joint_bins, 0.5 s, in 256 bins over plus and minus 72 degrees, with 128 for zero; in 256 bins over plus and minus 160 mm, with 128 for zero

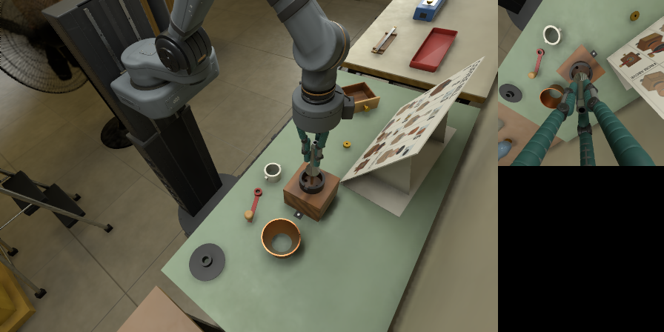R joints -9 4 30 112 -12 44 -5, 565 49 210, 1 -1 -100, 1 100 -1, 16. Torso joints 859. Base. Camera 754 -335 759, -46 40 -80, 78 61 -15

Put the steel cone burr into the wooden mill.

127 129 143 131 133 106 134 0 128 128 128 128
